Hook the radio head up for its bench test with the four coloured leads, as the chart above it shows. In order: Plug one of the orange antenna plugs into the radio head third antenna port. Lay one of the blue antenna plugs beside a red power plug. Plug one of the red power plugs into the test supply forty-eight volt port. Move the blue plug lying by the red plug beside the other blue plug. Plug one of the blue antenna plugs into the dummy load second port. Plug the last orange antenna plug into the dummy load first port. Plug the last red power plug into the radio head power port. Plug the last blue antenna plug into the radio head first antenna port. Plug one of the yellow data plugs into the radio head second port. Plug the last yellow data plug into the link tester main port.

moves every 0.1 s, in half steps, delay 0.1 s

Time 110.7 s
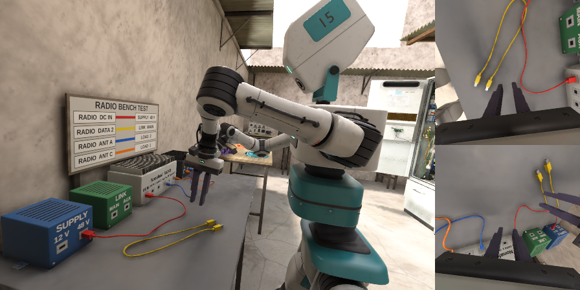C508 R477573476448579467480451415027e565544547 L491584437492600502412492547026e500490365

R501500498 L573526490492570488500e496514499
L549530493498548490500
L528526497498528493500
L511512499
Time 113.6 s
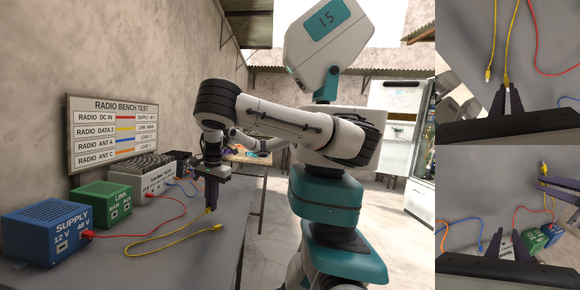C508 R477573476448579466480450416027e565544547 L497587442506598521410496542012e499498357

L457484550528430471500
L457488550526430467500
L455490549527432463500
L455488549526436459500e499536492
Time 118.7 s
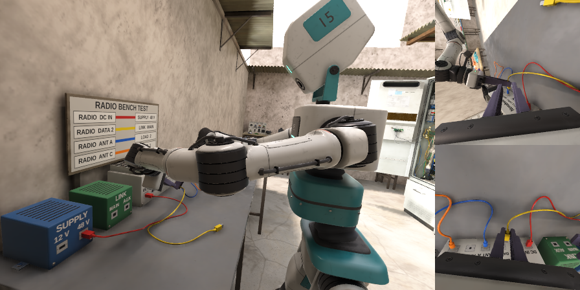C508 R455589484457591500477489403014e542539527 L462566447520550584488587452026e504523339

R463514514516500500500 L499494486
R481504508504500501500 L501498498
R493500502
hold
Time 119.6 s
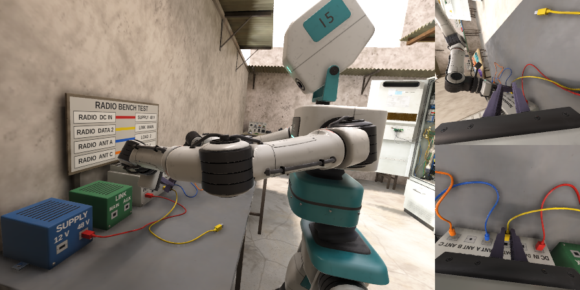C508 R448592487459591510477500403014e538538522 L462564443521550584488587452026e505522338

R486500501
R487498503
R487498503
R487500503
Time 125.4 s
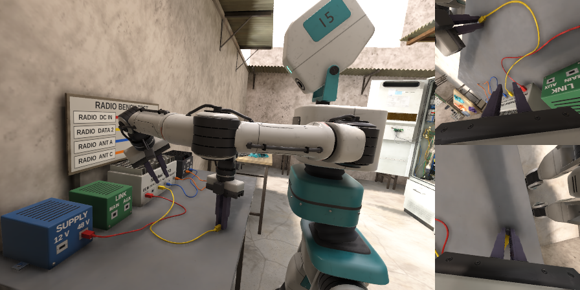C508 R510599429500600500579500438012e531537501 L453563440517579560426550455029e499511352

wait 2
R497472500496494502500e500500500 L502520488497474500500e514492454
R490446502492484507500e495474522 L506538477497448500500e525490415
R468444508483464515500 L511544470500442500500
R440454513475446524500 L512542476503450500500
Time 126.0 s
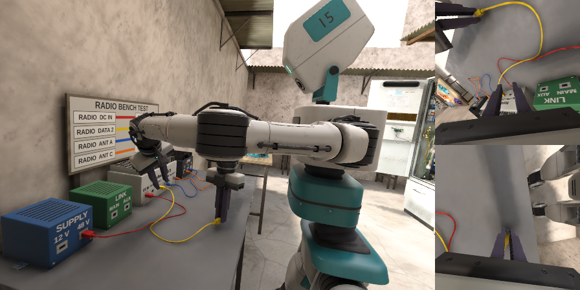C508 R506591429495600493587501451012e530533506 L454570436498579561443549434029e504510338

R422470519473440530500 L507526488503472500500
R416482522475438534500
R412488519477440541500 L498500499500498500500
R412490519479442545500
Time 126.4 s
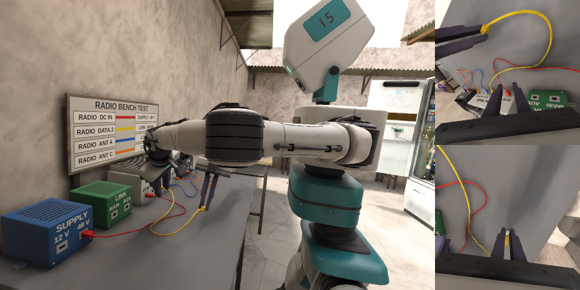C508 R488586434479592468598520493012e536534522 L455573435489578561452550428029e506510333

R412488519484444549500 L500500500
R412488519486446553500
R414488518487450554500
R415488519490454556500
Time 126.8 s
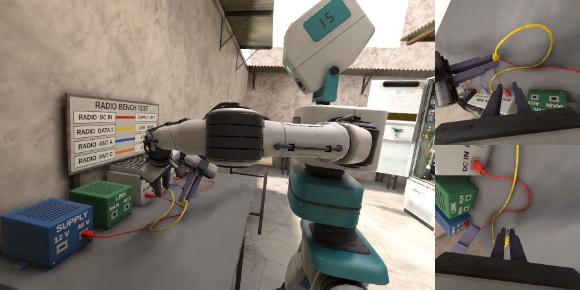C508 R469583438464576446579556526012e543538530 L455573435489579561452550428029e506510333

R420488520492458558500
R424488518495462557500
R435490514495470550500
R451492509497480542500
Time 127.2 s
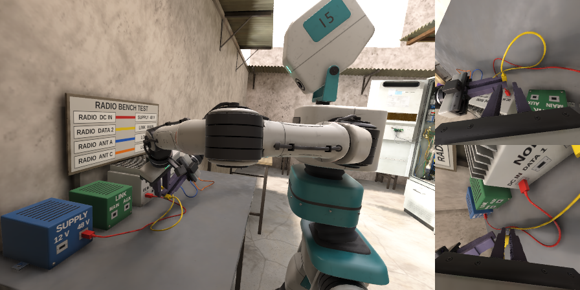C508 R452580442455556431540582540012e546545529 L455573435489579561452550428029e506510333

R471496507499488527500e502514491
R489498501
hold
hold
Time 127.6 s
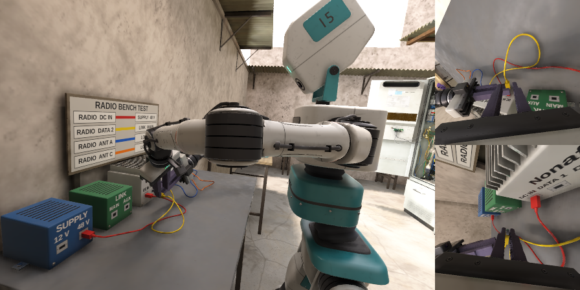C508 R448580443452550428528587541012e546547528 L455573435489579561452550428029e506510334

hold
L499520517500498497500
L496538533498496496500
L495538532
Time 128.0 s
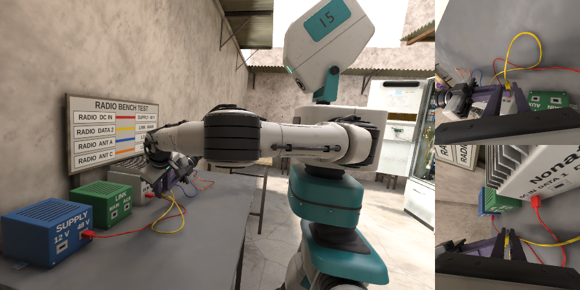C508 R448580443452550428528587542012e546546528 L455577438490579560454550427029e504511337

L496526520
L498514509
L499504502
hold
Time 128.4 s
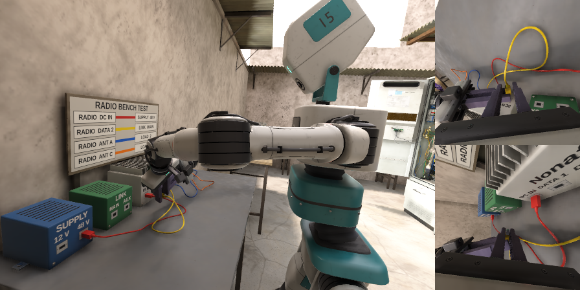C508 R448580443452550428528587542012e546546528 L454581441490579560454550427029e503513340

L500498500500500500471
hold
hold
hold
hold
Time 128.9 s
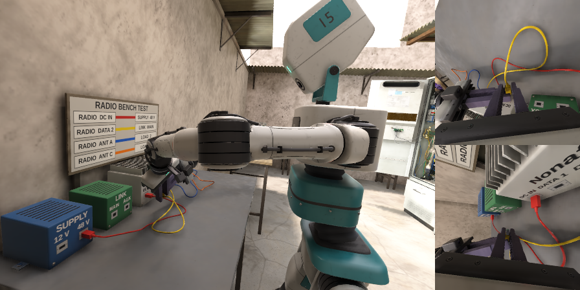C508 R448580443452550428528587542012e546546528 L454581441490579560454550426014e503513340

hold
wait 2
R500500500502502501514
hold
R498500499500500500500
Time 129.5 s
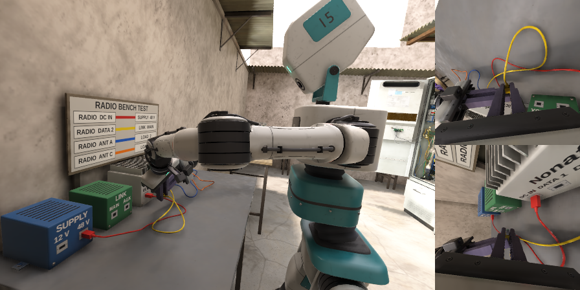C508 R448580443452550428528586542012e546546528 L454581441490579560454550427014e503513340

hold
hold
hold
R507494511
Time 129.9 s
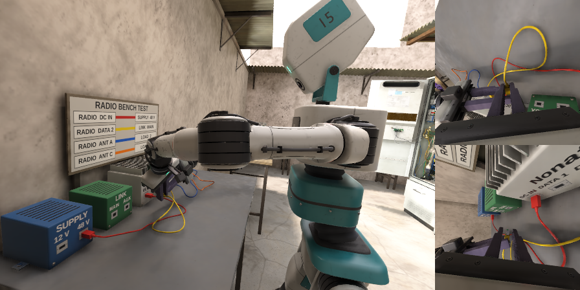C508 R448580443452550428528587542026e546546528 L454581441490579560454550427014e503513340

R519480531
R532466549 L494502485493496502500
R540458561 L482506459482490506500e503466497
R539460557 L469510434471484510500e504456495
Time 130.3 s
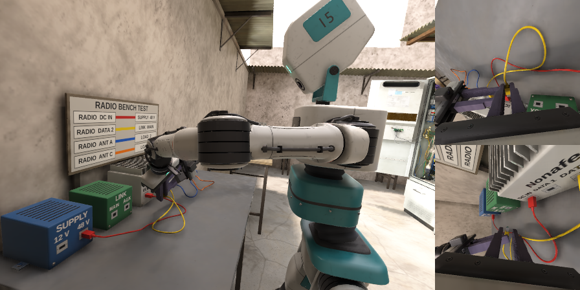C508 R453574451452550428528586542026e553544537 L453581439488581557455546424014e503510340

R530470542 L462514417464478512500e504456498
R518482525 L455520412462476515500
R507492511 L450524416462476518500
L447534439465476518500
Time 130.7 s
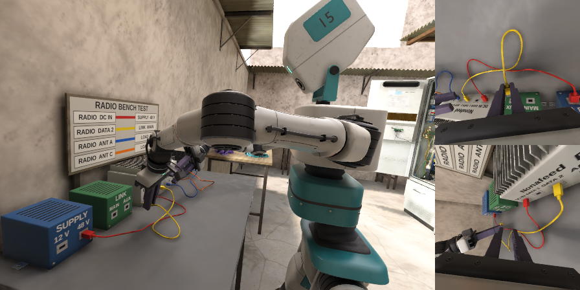C508 R459568459452550428528587542026e557542543 L444585421471591530466520408014e503502341

L442538479472480516500
L451532504483488512500
L465516508
L483504505
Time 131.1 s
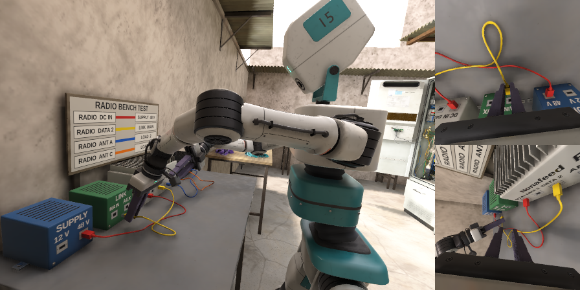C508 R459569459452550428528587542026e557542543 L433592416460591510476500403014e499504352

L495498503500500500500
hold
hold
hold
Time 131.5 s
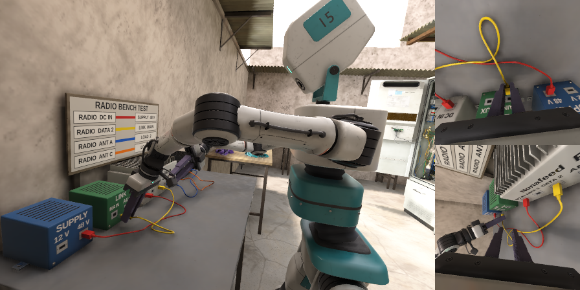C508 R459568459452550428528586542026e557542543 L431592416459591510476500403014e499504352

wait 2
L492500501
L483500502e496500515
L483500505
L486500504
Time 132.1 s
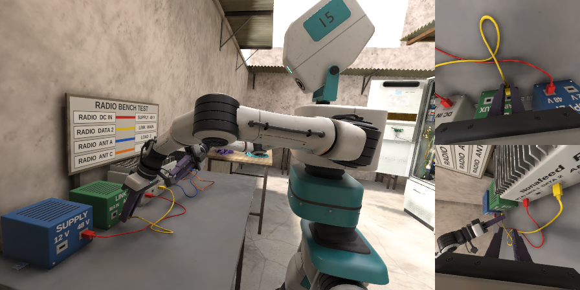C508 R459568459452550428528586542026e557542543 L429592417459591510476500403014e499504354

L487500503
L487500503
L487500503
L486500504
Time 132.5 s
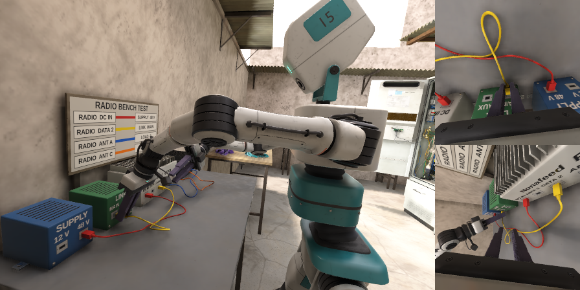C508 R459568459452550428528586542026e557542543 L426592417460591510476500403014e498505356

L483500505
L481500505
L481500505
L481500505
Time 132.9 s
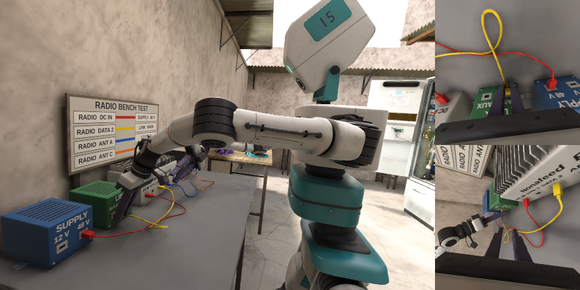C508 R459568459452550428528587542026e557542543 L425592418460591509477500403014e498506358

hold
hold
L485500503
L492502501
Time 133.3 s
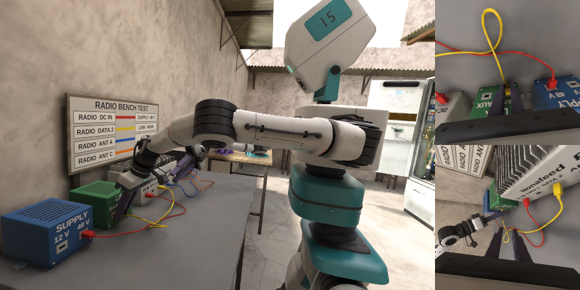C508 R459568459452550428528587542026e557542543 L425591418461592509477500403014e498506358

L497502500
L503500500
L504500501
hold
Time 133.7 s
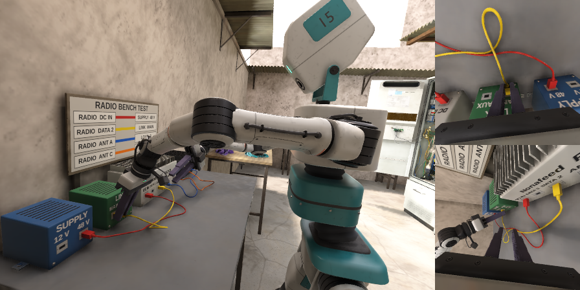C508 R459569459452550428528586542026e557542543 L425592418459591510476500403014e498506357

hold
L500500500500500500500
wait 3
L501500498500500500513
hold
hold
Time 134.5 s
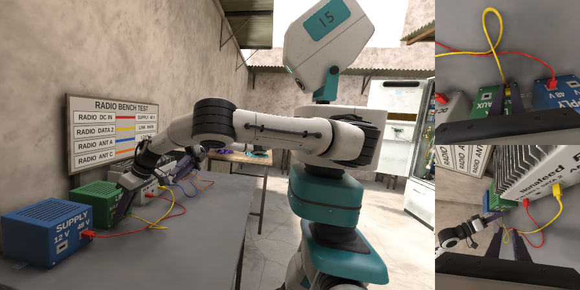C508 R459569459452550428528586542026e557542543 L425592418459591510476500403014e498506357

hold
hold
hold
L506488499
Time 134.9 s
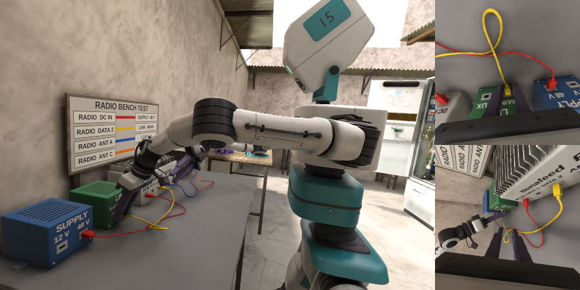C508 R459569459452550428528586542026e557542543 L425592417459591510476500403027e498506356

L518464497
L533442491
L548430488
L561428485e522450454
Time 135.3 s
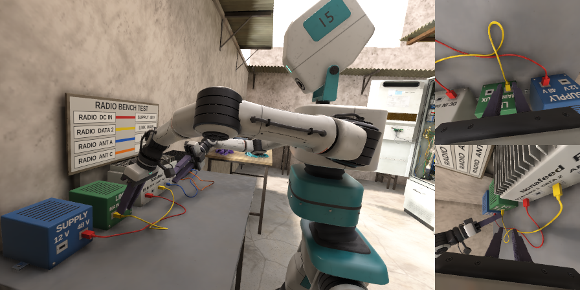C508 R459568459452550428528587542026e557542543 L432580416459590510476500403027e501499349

L568432483e526452452
L568442483e525464456
L555456486e522472466
L536472491
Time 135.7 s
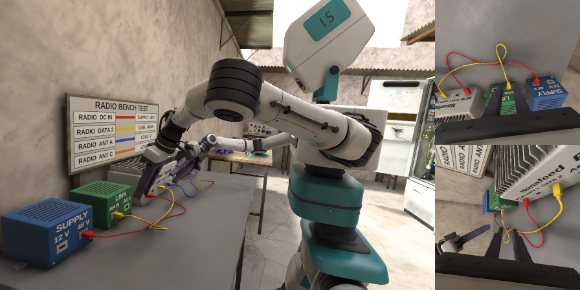C508 R459569459452550428528587542026e557542543 L446567413458590510476500403027e506490340

L517488495
hold
hold
hold
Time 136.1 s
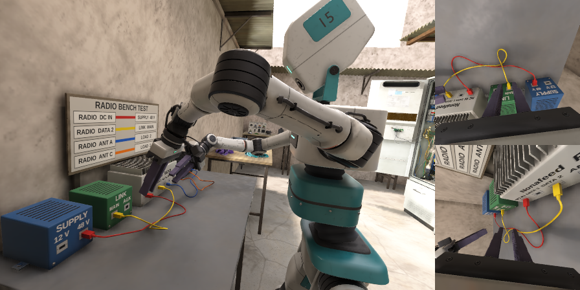C508 R459568459452550428528586542026e557542543 L448565412459591510476500403027e507489339

hold
hold
hold
L499500502
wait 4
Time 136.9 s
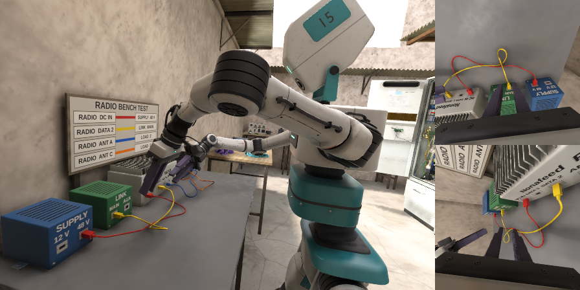C508 R459568459452550428528586542026e557542543 L448566412459591510476500403027e507489339

hold
hold
hold
hold
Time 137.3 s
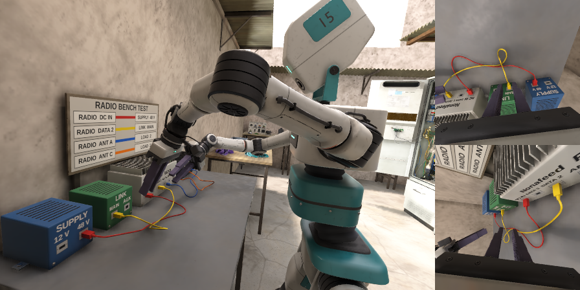C508 R459568459452550428528586542026e557542543 L448566412459591510476500403027e507489339

hold
hold
hold
hold
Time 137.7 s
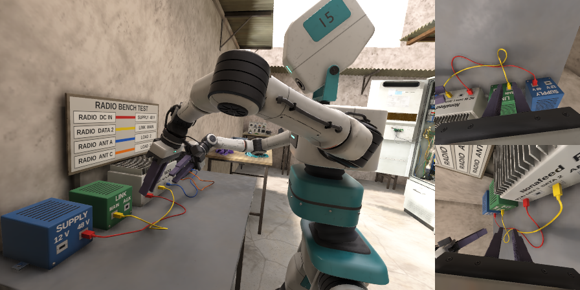C508 R459569459452550428528586542026e557542543 L448566412459591510476500403027e507489339

done
